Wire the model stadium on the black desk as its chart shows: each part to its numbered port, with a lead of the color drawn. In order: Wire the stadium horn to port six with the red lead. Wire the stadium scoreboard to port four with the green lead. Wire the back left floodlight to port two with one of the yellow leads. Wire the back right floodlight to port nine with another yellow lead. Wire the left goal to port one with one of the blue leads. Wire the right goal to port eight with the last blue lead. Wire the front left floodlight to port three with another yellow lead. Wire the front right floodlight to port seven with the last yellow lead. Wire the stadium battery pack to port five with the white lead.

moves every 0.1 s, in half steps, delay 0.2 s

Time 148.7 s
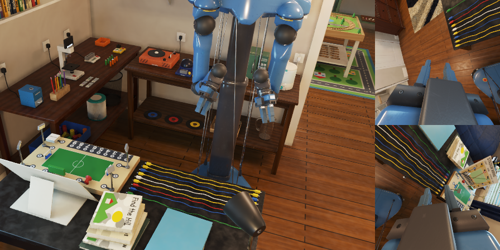C533 R536738632466579449431442457035e539745718 L621738622522579442443558558035e640745706

E548501
hold
hold
hold
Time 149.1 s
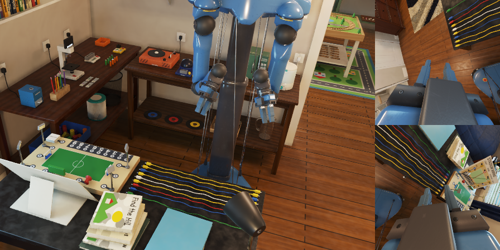C533 R536738632466579449431442457035e539745718 L621738622522579442443558558035e640745706

hold
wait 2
B501500499
B506497494
B514491485
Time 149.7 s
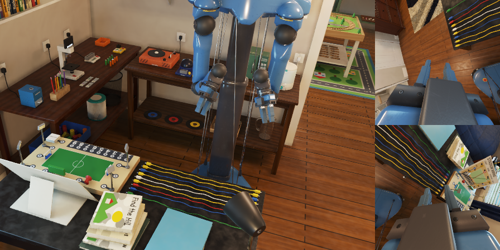C533 R536738632465579449431442457035e539745718 L621738622522579442443558558035e640745706

B522486476
B528483469
B530481466
B529481467
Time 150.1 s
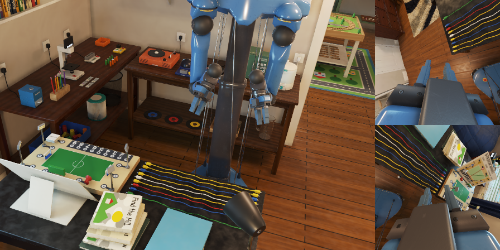C533 R523737629462579451428442462035e531745714 L607738613517579441447558562035e631745695

B525484472
B518488479
B509494489
hold
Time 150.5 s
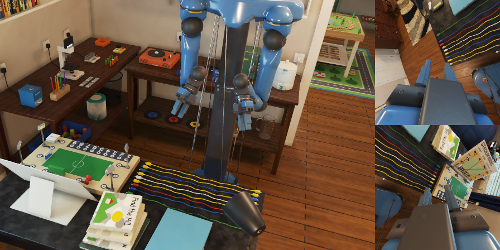C533 R504738624459579455425442468035e521745710 L586738601513579440453558566035e618745682

hold
hold
hold
hold
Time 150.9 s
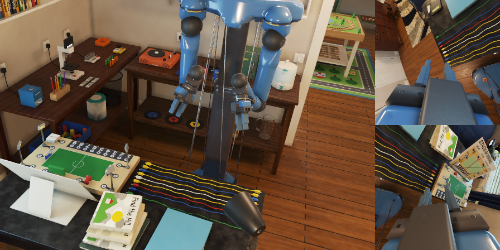C533 R505737625458579455425442469035e520745710 L587738601512579439453558566035e618745681

hold
L498500501
hold
hold
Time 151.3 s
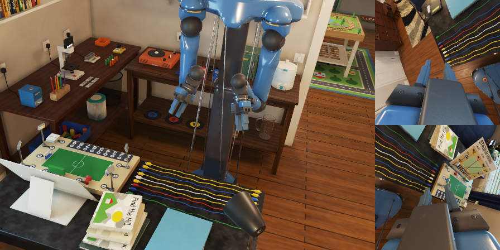C533 R504738625458579455425442468035e520745709 L586738601512579440453558566035e618745681

hold
R500502500 L500502500
R498512499e500512500 L498510499e500512500
R498522499e499524498 L498522499e499524498
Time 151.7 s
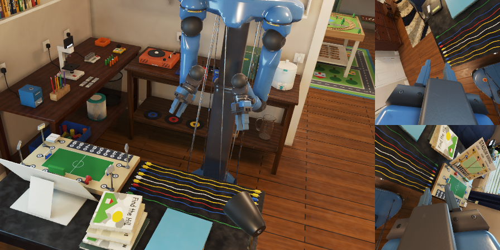C533 R504738625458579455425442468035e520745710 L586738601512579439453558566035e618745681

R500532500e499534498 L500532500e499534498
R502540501e501538502 L502540499e501538502
R502548501e498542507 L502548501e506542505
R500550500e498542507 L501550502e506542507
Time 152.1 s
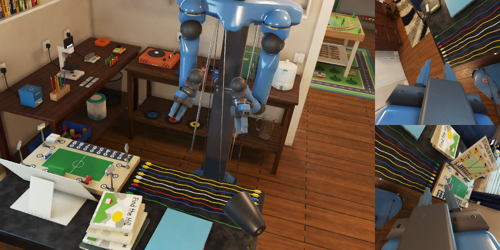C533 R504745625458579455425442468035e520752710 L586745601512579440453558566035e618752681

R498546501e499542504 L498544501e503542503
R498540501e500540500 L498540501e500540500
R500540500e500540500 L500540500e500540500
R500538500e499540498 L502538499e499540498
